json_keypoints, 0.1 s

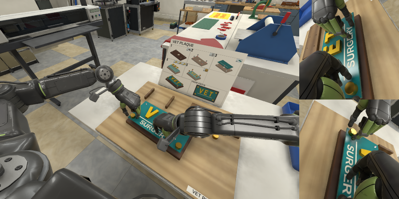R 350 95 71, 1 1 -100, 49 87 1, 18, tips 15 23 124, 15 70 125, 6 44 75, -10 40 66, -21 39 60. L 390 255 73, 0 0 -100, -9 100 0, 21, tips 15 -22 124, 15 -72 126, 7 -44 74, -10 -40 66, -22 -39 60. Base. Camera 94 35 529, 65 29 -70, 40 -92 0
{"right": {"points": [349.2, 94.0, 191.0, 340.5, 78.1, 70.9, 359.1, 111.7, 71.2], "thumb": [15.1, 23.5, 123.8], "index": [15.3, 70.2, 125.0], "middle": [6.4, 43.6, 74.5], "ring": [-9.6, 40.1, 66.4], "little": [-21.2, 38.9, 59.6]}, "left": {"points": [389.1, 254.0, 193.5, 387.8, 274.9, 73.6, 391.6, 234.3, 73.4], "thumb": [14.9, -22.0, 124.4], "index": [14.9, -72.1, 125.7], "middle": [6.6, -43.5, 73.9], "ring": [-9.9, -40.3, 66.2], "little": [-21.7, -38.6, 59.9]}, "base": [0.0, 0.0, 0.000]}

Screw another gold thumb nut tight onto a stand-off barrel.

{"right": {"points": [349.1, 91.0, 175.4, 339.0, 71.8, 55.3, 360.7, 110.6, 55.5], "thumb": [14.5, 18.2, 125.0], "index": [15.2, 71.5, 126.2], "middle": [6.3, 43.6, 74.6], "ring": [-9.6, 40.1, 66.6], "little": [-21.0, 38.9, 59.7]}, "left": {"points": [389.7, 254.1, 194.6, 388.5, 275.0, 74.7, 392.3, 234.4, 74.5], "thumb": [14.7, -21.4, 124.5], "index": [14.7, -72.4, 125.7], "middle": [6.4, -43.3, 74.0], "ring": [-9.8, -40.3, 66.2], "little": [-21.5, -38.6, 60.0]}, "base": [0.0, 0.0, -0.001]}
